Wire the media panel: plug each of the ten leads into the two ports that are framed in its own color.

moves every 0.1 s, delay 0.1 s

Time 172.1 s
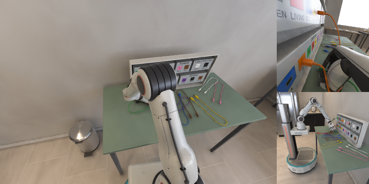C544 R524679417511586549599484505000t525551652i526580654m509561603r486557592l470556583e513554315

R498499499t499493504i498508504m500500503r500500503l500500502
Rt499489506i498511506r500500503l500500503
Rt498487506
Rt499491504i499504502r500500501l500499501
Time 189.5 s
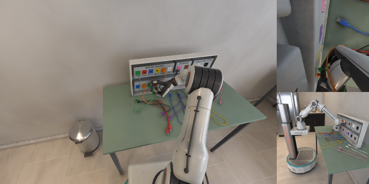C544 R522658427404507526504599485000t521552654i526580657m509564589r485561579l469560572e555564327

R500499500t508530483i507470479
R500499499t508531482i507469478
R500498499t506524487i505476484m500499504r500499502l501499502
Rt504508496i502492494m500499508r500498506l501497507
R500499499t503496500i499504498m500497512r501495510l502495509
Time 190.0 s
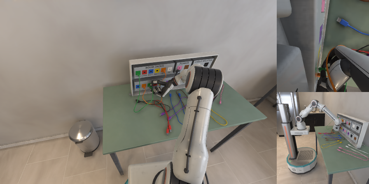C544 R522658427404507526503599485000t522552654i526580657m509563591r486561581l469559573e556564326

Rt503495501i499506499m499498511r500497511l501497509
Rt502494501i498506500m500500503
Rt501496501i499505501m500500503r500500503
Rm500501503r500500502l500500502
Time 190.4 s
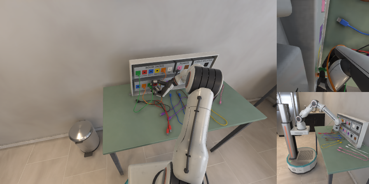C544 R522658427404507525503599484005t525547654i525586656m509562602r486557592l470555583e556564326

R500499498501500500500
R499499494505500501500t500499500
R499499490509500502500i500499500
R499500489510500502500t500505498i501496498m500500499r500500499l501501499
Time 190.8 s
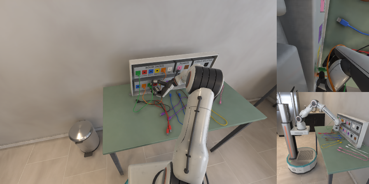C544 R522658425404505526502599489009t525545655i525589657m509562605r486557594l469555585e556562325

R499500490509500501500t501512495i502490495m500500496r500501496l501501497
R499500494506500501500t501519492i503484492m500500495r500500496l501501496
R500498497t502518492i503484492m500500495r500500496l501501496
Rt501512496i502489496m500500495r500500496l501501496
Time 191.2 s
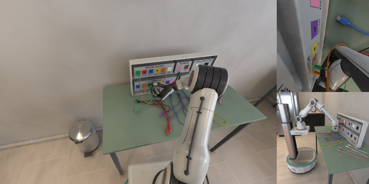C544 R521658422403500526500600501000t525554652i526582654m509562601r486557590l470556581e556560323

R500499499t501512495i502488495m500500496r500500496
Rt503523488i504478488m500500496r500501496l500501497
Rt504530482i506472482m500500496r500501496l500501497
Rt505531481i507471481m500500496r500501496l500501497
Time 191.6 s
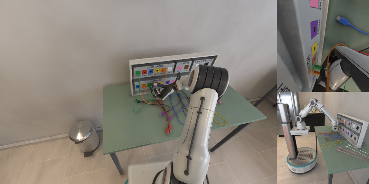C544 R522658422403500526500600500000t525555653i526582655m509562595r486558585l470558577e556560323

Rt505532479i507470479m500500496r499501496l500501497
R499499502t505532479i507469479m500501497l500501497
R499499505m500501497r499502498
R499499507500500500500
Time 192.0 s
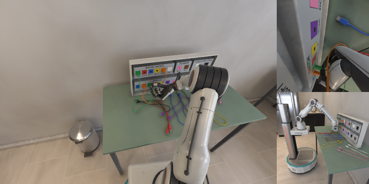C544 R522658422403500526500600500000t524556654i526582656m509563590r486558581l469559573e556561323

R498498508
R498496508t507532478i508467477m500501500r500502499
R498494508
R500495507
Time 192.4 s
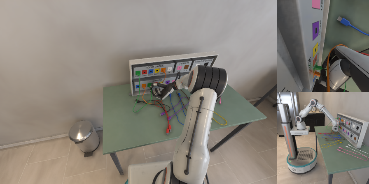C544 R521658424403501526500600499000t523557654i525583657m509563589r486561580l469559573e556561324

R501498507
R499501508
R497502508
R495499507
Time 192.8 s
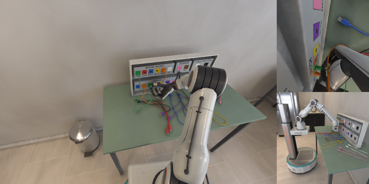C544 R522658425404501526500600499000t522556654i525582657m509564589r486561580l469559572e556562325

R494497506
R496495507
R498494507
R498496507
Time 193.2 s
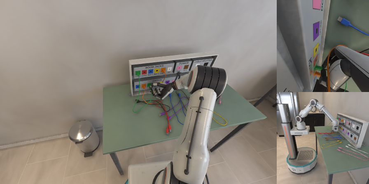C544 R521658424404501526500600499000t522557654i525583657m509564589r486561580l469559572e556561325

R498498507
hold
R497498507
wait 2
R499498502
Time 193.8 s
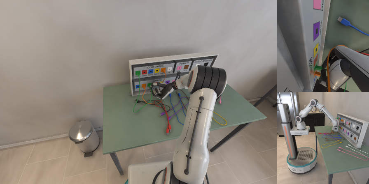C544 R522658425404501526500600499000t522556654i525582657m509564589r486561580l469559572e556562325

R501498497t508532479
Rt506523485i506475484m500499503r500499502l501499502
Rt503505495i502491494m500499508r500495505l501499505
R500500498t502492500i500504499m500498514r500497512l502496508
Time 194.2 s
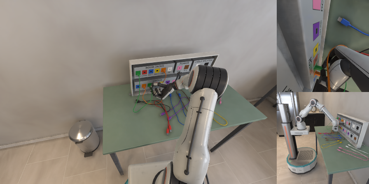C544 R522658423404500526500600500000t523555654i526582657m509563593r486559582l469558575e556561323

R500499498t501490500i499506500m500499512r500498510l501497509
Rt501490501i499508501r500500507
Rt500495501i499503501m499500503r500500503
Rt500499500r500500502l500500502
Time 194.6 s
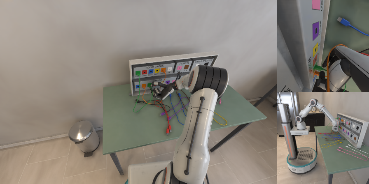C544 R522658423403500526500600500008t525545655i525588656m509562605r486557593l470555583e556561323

R501499498t500499500i500501500
R507499493t500498500i500503500
R513499485
R515498474t500498500
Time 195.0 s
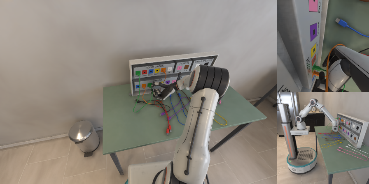C544 R525658420404500526500600500011t525544655i525590657m508561605r486557594l470555585e558560322

R514497464
R512495458
R510495456
R508496459
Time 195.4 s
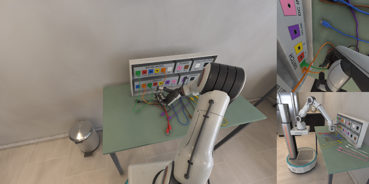C544 R531656404404500527500600500012t525543655i525591657m508561605r486557594l470555585e559552312

R507497464
R506497471
R504497477
R502498486
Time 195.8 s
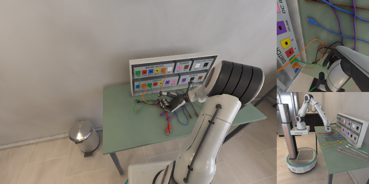C544 R534655391404500527500600500012t525543655i525591657m508561605r486557594l470555585e559547305

hold
hold
R500500500
hold
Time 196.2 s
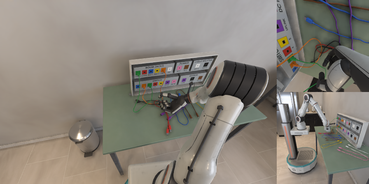C544 R534655390403500526500600500012t525543655i525591657m508561605r486557594l470555585e560547305

hold
R497492494501500496500
R495484488502500492500
R492477483503499489500
R491475481503499488500
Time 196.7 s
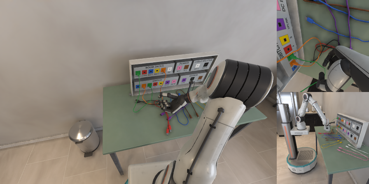C544 R533651386404507526508600502012t525543655i525591657m508561605r486557594l470555585e554541296

R491474481502499487500
R492475482502499488500
R492479484502498490500
R494483487502498492500
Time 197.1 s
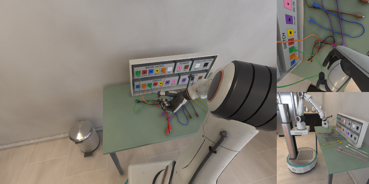C544 R529641379407524526526596506012t525543655i525591657m508561605r486557594l470555585e543533277

R495486490502499493500
R496489492501499494500
R497493495501499497500
R499497498
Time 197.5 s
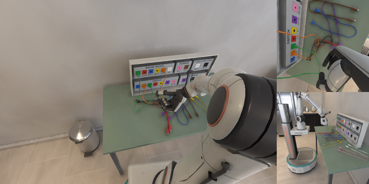C544 R527636375409533526536593509012t525543655i525591657m508561605r486557594l470555585e538532268

hold
hold
hold
hold
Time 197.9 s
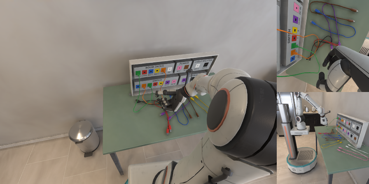C544 R527636374409532526536593509012t525543655i525591657m508561605r486557594l470555585e538532268

B499497500
B494490500
B488479500
B482468500
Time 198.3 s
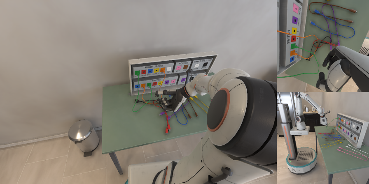C544 R527636374409533526536593509012t525543655i525591657m508561605r486557594l470555585e539532268

B477458499
B473451499
B471447500
B471445500
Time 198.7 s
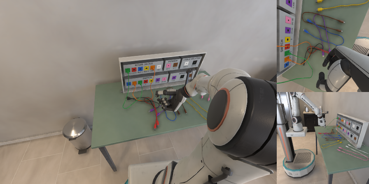C544 R527636374409532526536593509012t525543655i525591657m508561605r486557594l470555585e538532268

B471446499
B471448499
B474454500
B478460500
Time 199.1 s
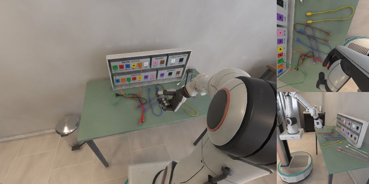C544 R527636374409532526535593509012t525543655i525591657m508561605r486557594l470555585e538532268

B483470500
B490481500
B496492500
hold
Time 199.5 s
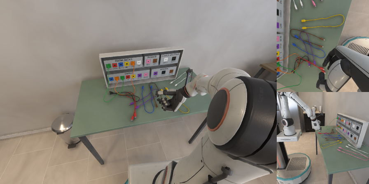C544 R527636374409532526535593509012t525543655i525591657m508561605r486557594l470555585e537532268

hold
hold
hold
R496503504501500496500
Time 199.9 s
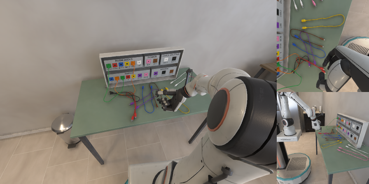C544 R527636374409532526536593509012t525543655i525591657m508561605r486557594l470555585e538532268

R492507509502499491500
R487511512503499487500
R486513515503500485500
R484515517504500483500
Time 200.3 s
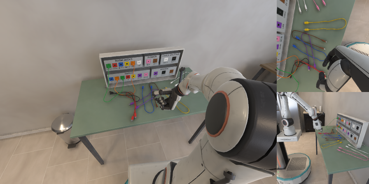C544 R523641380415546526551585513012t525543655i525591657m508561605r486557594l470555585e537532267

R483515518505499482500
R482516517505499482500
R483515517505500482500
R483515518505500483500
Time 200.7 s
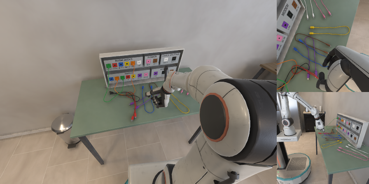C544 R516649388430565528571568520012t525543655i525591657m508561605r486557594l470555585e536532270

R483515517505500483500
R484515517505500483500
R484514516505500484500
R484515516505499484500
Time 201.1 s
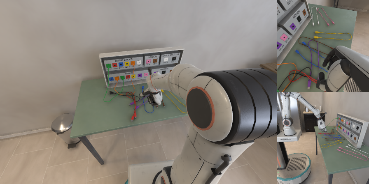C544 R509657395447578532585547525012t525543655i525591657m508561605r486557594l470555585e532533278

R484515516506499484500
R484515517506500484500
R484515516505500485500
R486513514505500487500
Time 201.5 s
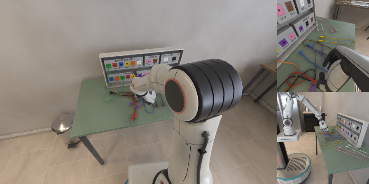C544 R503664402465586537592524529012t525543655i525591657m508561605r486557594l470555585e524537290

R489510511505500489500
R491508509504500491500
R493507507503499493500
R495505504502499495500
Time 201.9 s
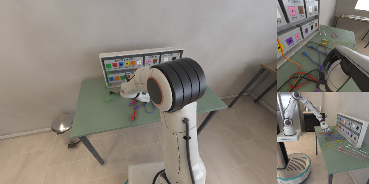C544 R499668407478588542595509531012t525543655i525591657m508561605r486557594l470555585e518541297

hold
hold
hold
R501499500
R501500502t500502500i500498500
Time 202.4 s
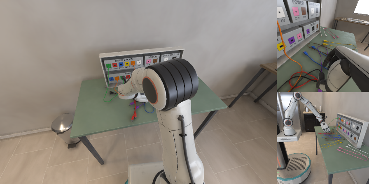C544 R498669408479588542595507532012t525543655i525591657m508561605r486557594l470555585e516542298

R502506510501500500500t500505498i500496498m500500499r500500499l500500499
R504512518501500499500t500502500i500498500m500501500r499500500l501500500
R504519519501499499500t500505498i500495498m500501499r500500498l500501499
R503522515501499499500t501509497i502491496m500500496r500500496l501501497
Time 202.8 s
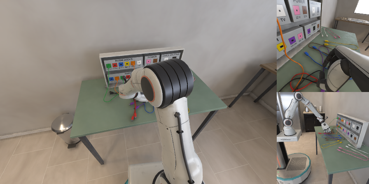C544 R499673413480588543595506532008t525546654i525589656m509562604r486557594l470555584e515546305

R502520507t501514495i502487494m500500495l501501496
R501515502t499495502i499503502m500500503r500500502l500500501
R501508499t499491504i498508504m500500503r500500503
hold
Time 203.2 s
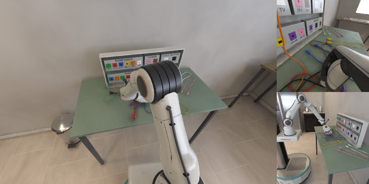C544 R499681416480588543594505532000t525552652i526583654m509561603r486557592l470556583e513550310

Rm500500502r500500501
Rt500498500
Rt500506500i500498500
Rt500507500i501495500
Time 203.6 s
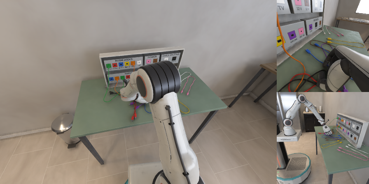C544 R499682416480588543594505533009t524545655i525589656m509561606r486557594l469556584e513550310

Rt500505500m500501500
Rt500503500i500495500
Ri500495500
Rt500502500i500495500
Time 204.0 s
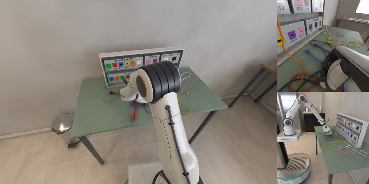C544 R499682416480588543594505533000t524551655i525583657m509562605r486557594l469556584e513550310

Rt500503500i501495500
Rt500504500i501495500
Rt500504500i501495500
Rt500504499i500495499
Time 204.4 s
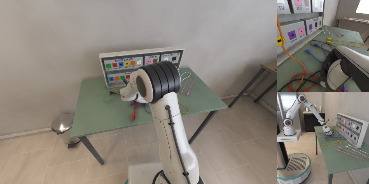C544 R499682416480588543594505533000t524554655i526578657m509562605r486557594l469556584e513550310

Rt500505499i500494499
Rt500505499
Rt500505497i501494497
Rt502516491i503484490m500500496r500501497l501500497
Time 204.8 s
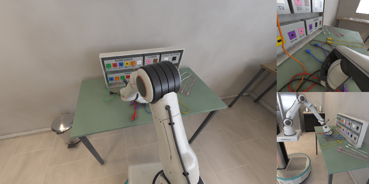C544 R499682416480588543594505533000t525556656i526576658m509562605r486557594l469556584e513550310

Rt504526484i506475483m500499495r500500496
Rt504528482i505474481m500500495r500500496l501501496
Rm500500495r500500496l501501496
Rm500500496r500500496
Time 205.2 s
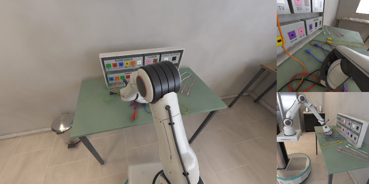C544 R499682416480588543594505533000t525557655i527574657m509562600r486557589l470556580e513550310

R501498499m500500496r500501496l501501497
R501490497501501498500m500500496r500501496l500501497
R502480495501501497500m500500496r500501496l500501497
R503474493501502497500m500500496r500501496l500501497
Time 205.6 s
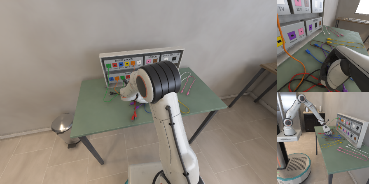C544 R499679416482588544595503532000t525557655i527574657m509562595r486558584l470558576e513548307

R506473491501503497500m500501496r499501497l500501497
R507473490r499501497
R508474489500502500500m500502498r499502498
R510475488500503500500
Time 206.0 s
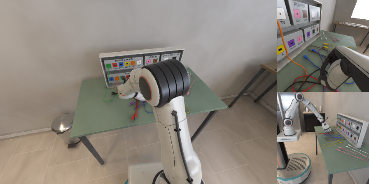C544 R502667412486588546596500529000t525557655i527574657m509563590r486559580l469559573e516543300

R510474488500503500500m500501499r500502499l500500499
R509474488500503500500
R509474488500503500500
R509475488499503500500
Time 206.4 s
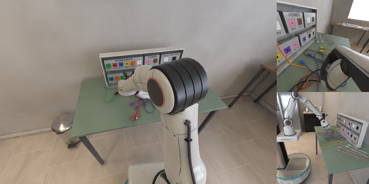C544 R506656407488588546597500525000t525557655i527574657m509564589r486561579l469559572e520538291

R509475487499503500500
R509475487500503500500
R509475488500503500500
R510475488500503500500
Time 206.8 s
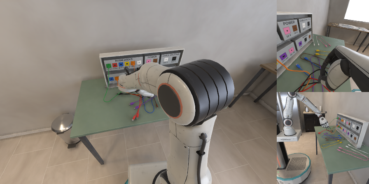C544 R510646402490588547598500521000t525557655i527574657m509564589r486561579l469559572e525535282

R510475487500503500500
R509476488500503500500
R508478489499503500500
R507481490499503500500
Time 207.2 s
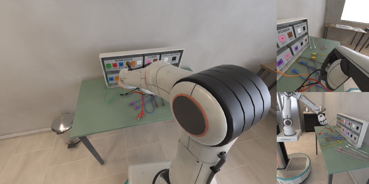C544 R514635397492588547599500517000t525557655i527574657m509564589r486561579l469559572e529533274

R507483492
R504490495500501499500
hold
hold
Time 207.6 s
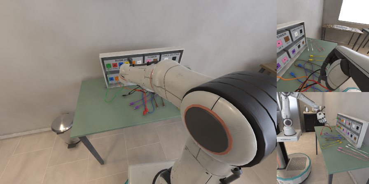C544 R516629394493588547599500514000t525557655i527574657m509564589r486561579l469559572e531532271

hold
hold
R501499499
R504494500500501501500
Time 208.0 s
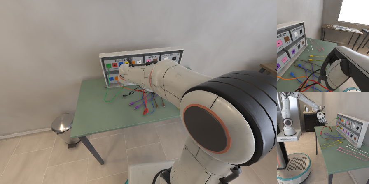C544 R516630394494588547599500514000t525557655i527574657m509564589r486561579l469559572e531532271

R509486500
R512479500500502500500
R513477501
R513478502500502500500
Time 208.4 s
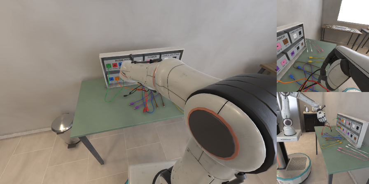C544 R519623395494588547599500512000t525557655i527574657m509564589r486561579l469559572e532532268

R513479501500502500500
R512479501500502500500
R510481500500502500500
R508486501
